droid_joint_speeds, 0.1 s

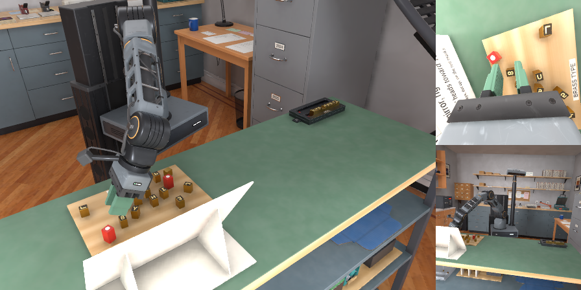R joints 41 41 81 -35 55 -86, 429 -434 933, -21 -45 -87, -91 41 1, 25. Torso joints 469. Base. Camera 975 -764 1442, -53 67 -51, 79 61 -2

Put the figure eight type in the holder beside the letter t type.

[0.00, 0.00, 0.00, 0.00, 0.00, 0.00, 0.73, 0.000, 0.000, 0.000, 0.00]
